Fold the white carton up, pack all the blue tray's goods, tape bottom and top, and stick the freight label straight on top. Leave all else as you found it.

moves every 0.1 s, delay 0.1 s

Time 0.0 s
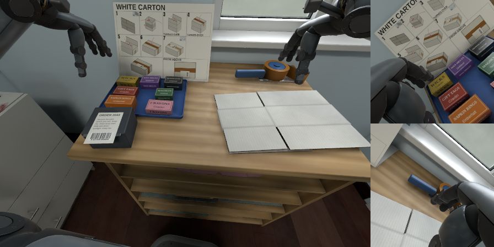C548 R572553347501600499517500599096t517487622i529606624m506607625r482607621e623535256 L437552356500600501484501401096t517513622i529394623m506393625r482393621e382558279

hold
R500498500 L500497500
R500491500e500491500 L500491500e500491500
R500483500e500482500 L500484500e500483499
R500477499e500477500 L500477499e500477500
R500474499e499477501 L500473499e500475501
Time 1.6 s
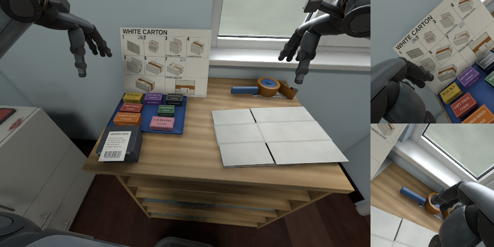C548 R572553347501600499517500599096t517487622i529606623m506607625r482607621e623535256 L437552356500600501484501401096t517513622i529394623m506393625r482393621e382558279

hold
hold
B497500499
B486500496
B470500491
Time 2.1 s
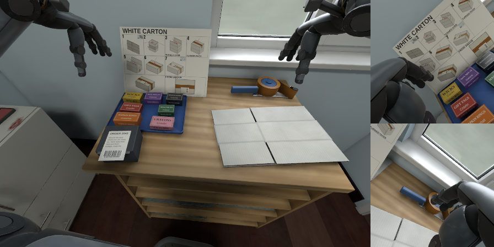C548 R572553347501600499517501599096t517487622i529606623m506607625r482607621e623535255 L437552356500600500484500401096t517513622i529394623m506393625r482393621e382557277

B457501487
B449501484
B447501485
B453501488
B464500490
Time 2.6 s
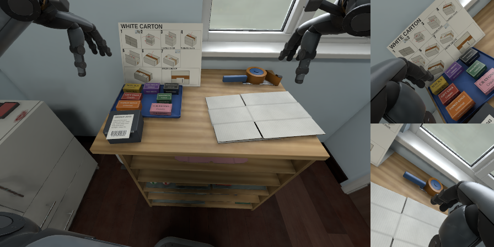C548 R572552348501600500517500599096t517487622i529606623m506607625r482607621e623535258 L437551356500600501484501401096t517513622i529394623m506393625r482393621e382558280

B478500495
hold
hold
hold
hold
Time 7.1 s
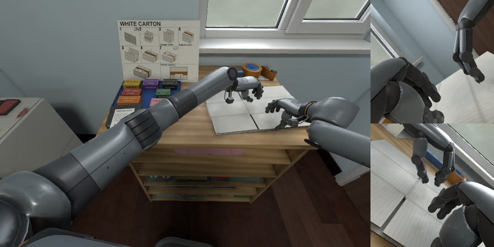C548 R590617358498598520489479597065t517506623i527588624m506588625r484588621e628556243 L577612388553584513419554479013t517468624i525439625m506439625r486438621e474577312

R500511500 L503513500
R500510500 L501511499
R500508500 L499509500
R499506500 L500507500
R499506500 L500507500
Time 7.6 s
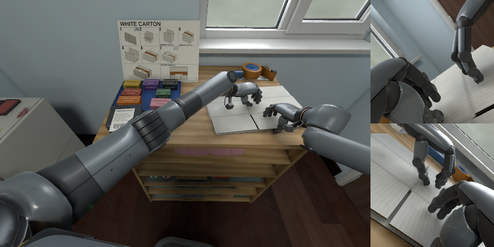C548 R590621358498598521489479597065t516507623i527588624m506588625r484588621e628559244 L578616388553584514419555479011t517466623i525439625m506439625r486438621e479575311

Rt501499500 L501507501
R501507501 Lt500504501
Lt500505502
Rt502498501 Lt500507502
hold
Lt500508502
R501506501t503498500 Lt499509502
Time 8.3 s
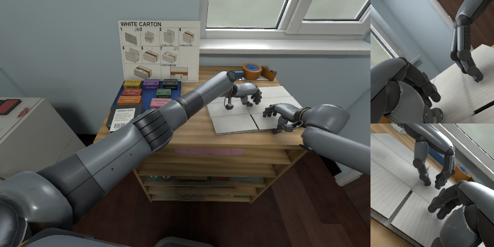C548 R590621359498598520489480597064t516507624i527588624m506588625r484588621e628559244 L579617389553584514419555479009t517464623i525439625m506439625r486438621e480575311

R500505502 Lt499510502
R500504504t503497500 L501507500t499510502
R499502506501500501500 Lt499511502
R500499505505501501500
R501497503509501501500 Lt500512502
R501495500513500502500t500502500
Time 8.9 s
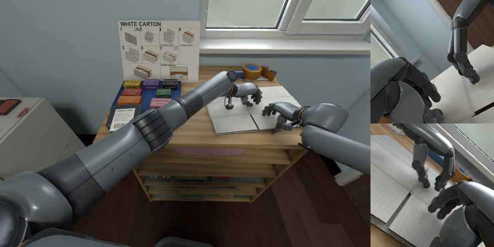C548 R590620360497596527489473596067t519504624i527588624m506588625r484588621e628562243 L579617388553584514419555479010t517465623i525439625m506439625r486438621e480575311

R501494498517499502500t498502500 Lt499513503
R500494497518499502500 L500508500
R500494497518500502500 Lt499514503
R501495497518500503500e484551472 Lt499514502
R503495497518500503500
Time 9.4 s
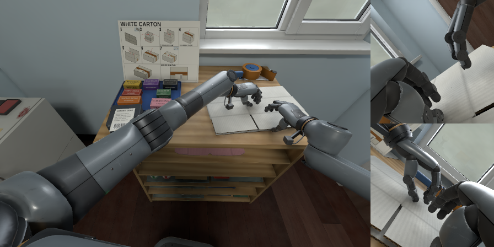C548 R589616359494584553490446584066t517505624i527588624m506588625r484588621e624581229 L579616389553584514419555479011t517466623i525439625m506439625r486438621e480575311

R503494498517500502500t500501500 Lt499515502
R504494498517501502500
R503492499516501502500 Lt499515502
R503491500514501501500 Lt499515502
R501489503511500501500
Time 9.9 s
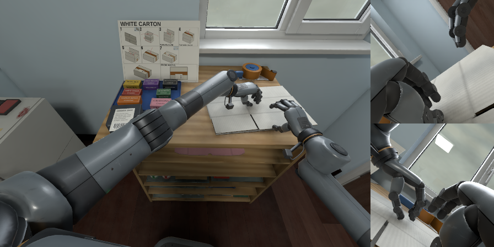C548 R590610358491564576493423564065t517506624i527588624m506588625r484588621e605608220 L579616388553584514419555480011t517466623i525439625m506439625r486438621e480575311

R500487506507500501500 Lt499516503
R500485509
R500486510
R500493508498500500500 Lt499517503
R500501505 Lt499517502
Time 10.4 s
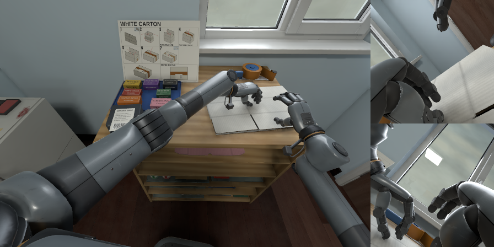C548 R590603362491557581493418557065t517506624i527588624m506588625r484588621e605608224 L579616388553584514419555479012t517467623i525439625m506439625r486438621e480575311

R501511501498500500500
R501518497498500500500
R501521497498500500500 Lt499517502
R501520499498500500500
R501515503
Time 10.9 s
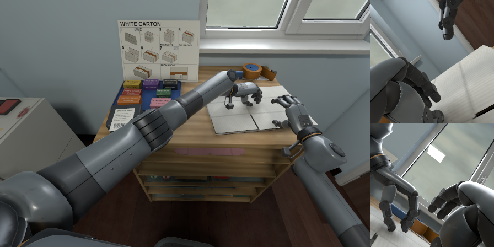C548 R590610361491560579493420560065t517506624i527588624m506588625r484588621e602611222 L579616389553584514419555480012t517467623i525439625m506439625r486438621e480575311

R500509506 Lt499518503
R500504505
Lt499518502
Rt500498500 Lt499518502
hold
Lt499518502
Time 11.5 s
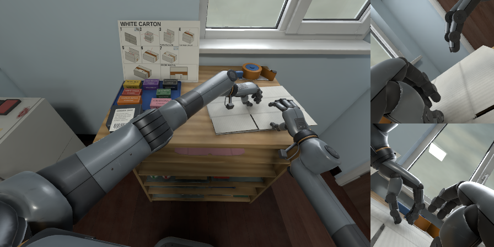C548 R589613362491561579493421561063t517508624i527588624m506588625r484588621e601611223 L579616389553583514419555480012t517467623i525439625m506439625r486438621e480575311

R501503499t500497499
R502503496t500496499 Lt499519502
R502502492
R502501488499500500500t500494500
R502501487498500500500
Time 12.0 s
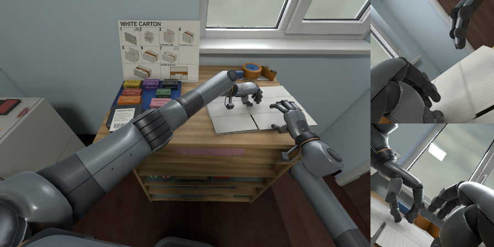C548 R590613357491562578493421561064t517507623i527588624m506588625r484588621e601611219 L579616388553583514419555480012t517468623i525439625m506439625r486438621e480575311

R502502490496500500500t499494500 Lt500518502
R500501495494500499500t500499500
R499500498492500499500t500502500
R500500500491500499500
R500500501490499499500
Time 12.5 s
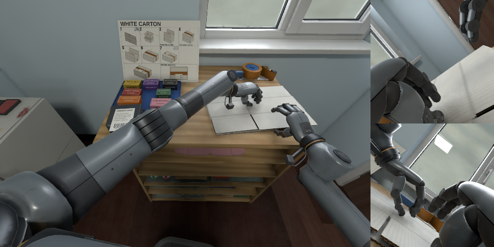C548 R590613354492570571492429570067t517505623i527588624m506588625r484588621e612600217 L579616388553583514419555480012t517468623i525439625m506439625r486438621e480575311

R500500501490500499500
R500500500490500499500t500501500e527457512
R500500501489500499500
R500501502489500499500
R499503503488500499500
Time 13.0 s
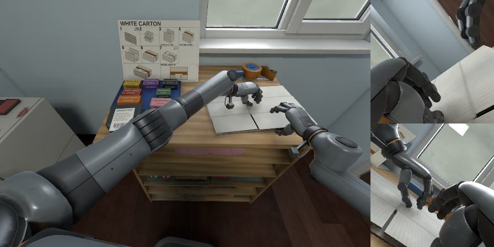C548 R590614353494584554491446583066t517506623i527588624m506588625r484588621e626577224 L579616388553583514419555479013t517468623i525439625m506439625r486438621e479575311

R499505505485500499500
R501509509481500498500e508455532 Lt500517503
R501512511478500497500e503465534
R500511509481500498500e500477528
R500507506488500499500
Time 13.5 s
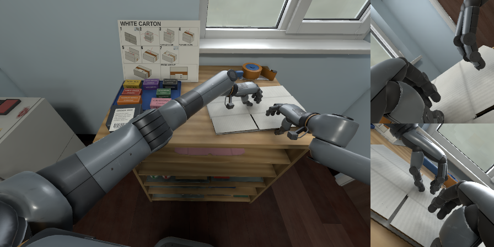C548 R590618356497597524489476596066t517506623i527588624m506588625r484588621e629557239 L579615388553583514419555479012t517467624i525439625m506439625r486438621e479575311

R500504503494500499500 Lt499517502
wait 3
Lt499518502
hold
R501502502
R501502503
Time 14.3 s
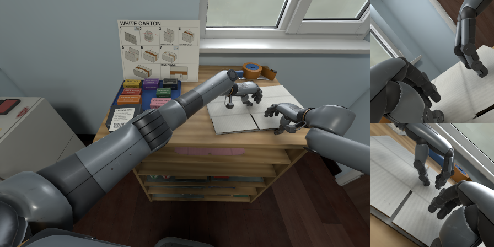C548 R590619356498598521489479597066t517506623i527588624m506588625r484588621e629556242 L579615388553583514419555479012t517467623i525439625m506439625r486438621e479575311

hold
hold
hold
R500502503
R500503504
R500503505
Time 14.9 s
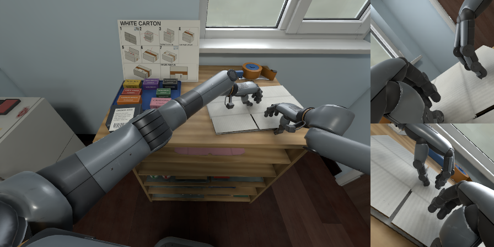C548 R590619357498598521489479597066t517506623i527588624m506588625r484588621e629557243 L579615389553583514419555479012t517467623i525439625m506439625r486438621e479575311

R500503505
Lt499517502
hold
hold
R500501502 L499509500
R500501504 L499508500
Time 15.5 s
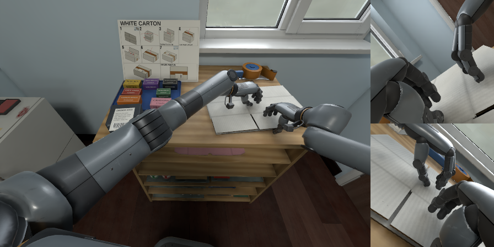C548 R590620358498598521489479597066t517506623i527588624m506588625r484588621e628558244 L579615388553584514419555479012t517467623i525439625m506439625r486438621e479575311

R500501506 L499507500
R500500507
R500499506503500501500
R500497504507500501500 L498507500
R500496501512500501500 Lt500515503
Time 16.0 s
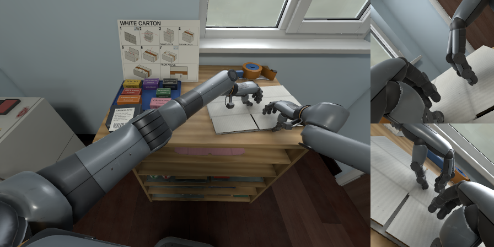C548 R590619361497597526489474596066t517505623i527588624m506588625r484588621e628560244 L579615388553584514419555479013t517468623i525439625m506439625r486438621e479575311

R500494498516500502500
R500493497517500502500
R500493497518499502500t500503501
R500494497518499502500t500504501
R502495496518500502500t500505501 Lt500515502
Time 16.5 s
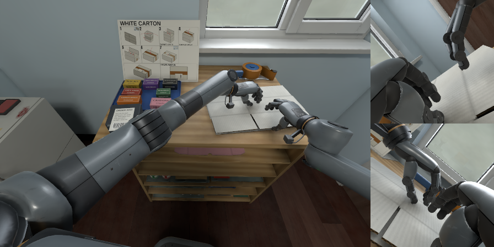C548 R589614360494584554490445583068t516503624i527588624m506588625r484588621e625578231 L579615388553584514419555480013t517468624i525439625m506439625r486438621e479575311

R503494497518501502500t500505500
R502494497517501502500t500503500
R502492498516500502500t500502500
R502491499515500502500 Lt500514501
R502490502511501502500t500499500
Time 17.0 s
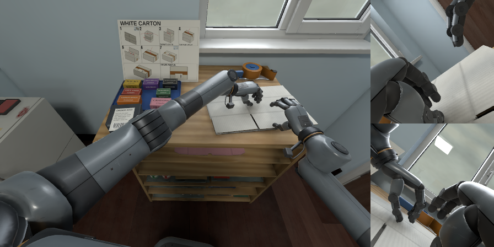C548 R590608359491562578493421561064t517508624i527588624m506588625r484588621e607606220 L579615388553584514419555479013t517468624i525439625m506439625r486438621e479575311

R501487505508501501500
R499484508
R499485509t500499500
R499491508499500500500
R500499505498500500500
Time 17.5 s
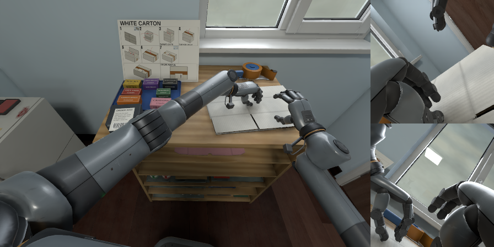C548 R589602362491558581493419558065t517507624i527588624m506588625r484588621e605608224 L579615388553584514419555479013t517468623i525439625m506439625r486438621e479575311

R500509500498500500500
R501517496498500500500
R501521496498500500500
R501520498498500500500 Lt500513503
R500515502
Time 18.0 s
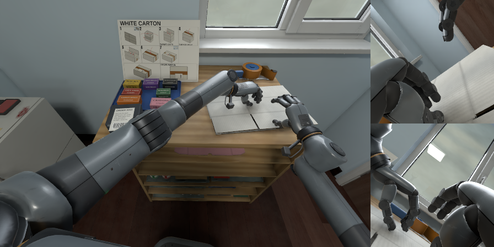C548 R590610361491561579493421561065t517507624i527588624m506588625r484588621e603610222 L579615388553584514419555479013t517468623i525439625m506439625r486438621e479575311

R499509505
R500504505
hold
hold
hold
R500497500494499499500t500499499 Lt500514502
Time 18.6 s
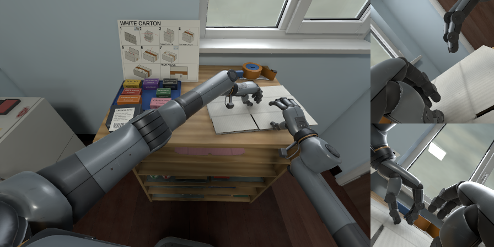C548 R589612362491561579493421561065t517507624i527588624m506588625r484588621e602611223 L579615388553584514419555479012t517467624i525439625m506439625r486438621e479575311

R499494498487499499500
R499498495481500498500t500499500
R499505493477500497500
R500508494475500497500
R501509495475500497500
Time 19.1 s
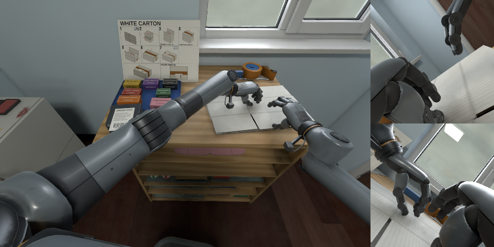C548 R589613359493582557490443582066t517506624i527588624m506588625r484588621e626575230 L579615388553584514419555479012t517467624i525439625m506439625r486438621e478575311

R503511498479501497500
R503512502482501498500 Lt499514501
R501512505485500499500
R499510506489499499500
R498507507493499500500
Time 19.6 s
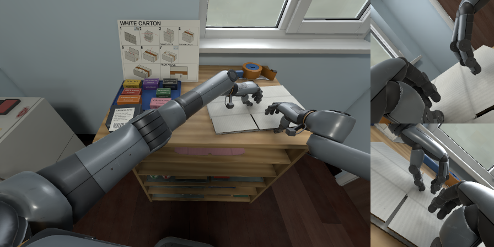C548 R590619358497597526489474596066t517506624i527588624m506588625r484588621e628557242 L579615388553584514419555479013t517468623i525439625m506439625r486438621e479575311

R499503508497500500500
R499500508
R499500508
R499500507501500500500
R500500504502500500500 Lt500513503
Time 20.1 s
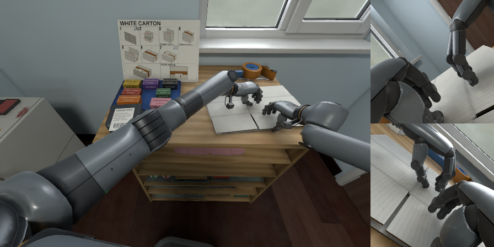C548 R589620361498598521489478597067t516504624i527588624m506588625r484588621e628558246 L579615388553584514419555479013t517468623i525439625m506439625r486438621e479575311

R500499502505500501500t501503500
R500498500509500501500t501504500
R501497499512500501500t501506500 Lt500513502
R500496498515500502500t501507500
R500496497516500502500t500508500
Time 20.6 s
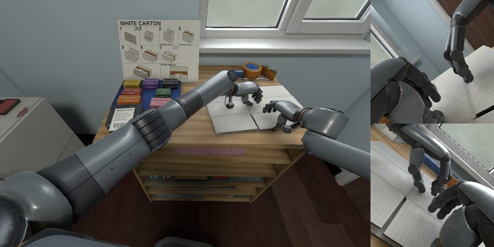C548 R590618361496593536490464593070t517502623i527588624m506588625r484588621e628565240 L579615388553584514419555479013t517468623i525439625m506439625r486438621e479575311

R500496497516500502500t500509501
R500496498515500502500t501509501
R501497498514500502500t501510501
R502498499511500501500 Lt500512502
R502499500508500501500t502512500
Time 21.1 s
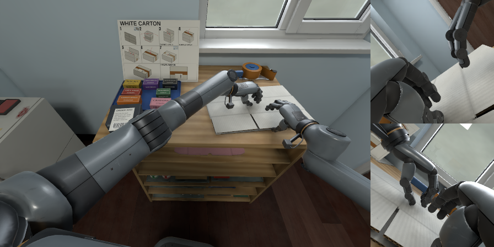C548 R589616360493581559491441580069t516502623i527588624m506588625r484588621e622586228 L579615388553584514419555480013t517468623i525439625m506439625r486438621e478575311

hold
Rt501512500
Lt501512503
hold
R500500503501500500500 Lt502512503
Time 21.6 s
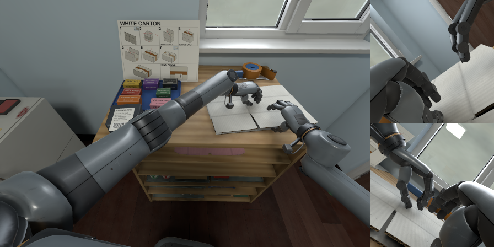C548 R590615359493578562491437577066t517505623i527588624m506588625r484588621e620589226 L579615389553584514419555480012t516467624i525439625m506439625r486438621e479575311

R500499503502500500500 Lt502513502
R500498502504500500500t501511501
R500496501507500501500
R501494500510500501500t502511501
R501493500512500501500 Lt503514502
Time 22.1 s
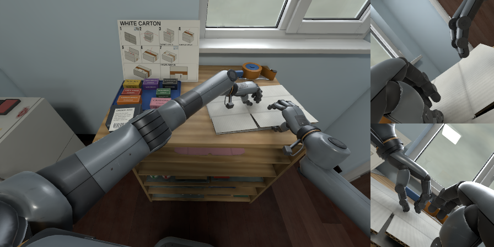C548 R590613359492572569492431571066t516505624i527588624m506588625r484588621e615597223 L579615389553584514419555480012t516467624i525439625m506439625r486438621e478575311

R501492501512500501500 Lt503514501
R501491502511500501500
R500489503510500501500t501512500
R500487505507500501500
R499484507505500501500
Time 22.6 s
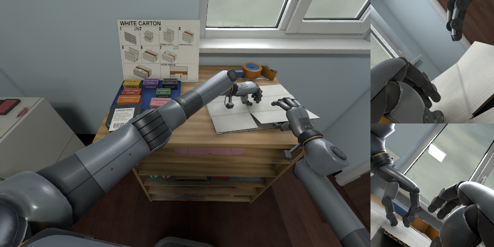C548 R590608359491559580493419559066t517506624i527588624m506588625r484588621e602610221 L579615389553584514419555480013t517468623i525439625m506439625r486438621e478575311

R499482510t501511499
R498483512501500500500 Lt502513503
R498491510499500500500
R499500505498500500500
R500509500t502507500
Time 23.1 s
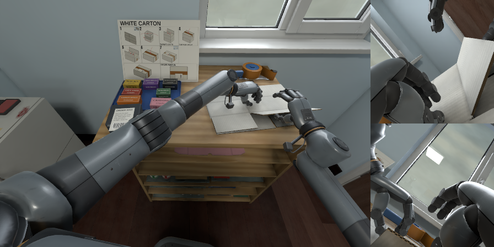C548 R589602363491559580493420559061t516510623i527588624m506588625r484588621e606607224 L579615389553584514419555479013t517468623i525439625m506439625r486438621e478575311

R501517498499500500500t502505500 Lt501512502
R501520498498500500500t502503500
R500519499
R500515502t501501501
R500508505t500499501
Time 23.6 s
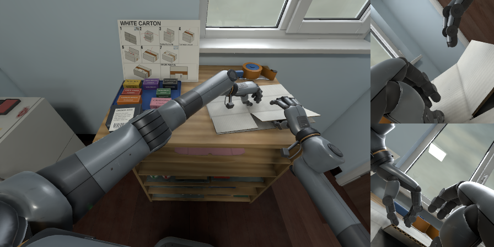C548 R589611362491561579493421560059t518512623i527588624m506588625r484588621e602611223 L579615388553584514419555479013t517468623i525439625m506439625r486438621e479575311

R500503505t499498501
R500502503499500500500t499497500
Rt499497500 Lt500512502
hold
Rt499498500
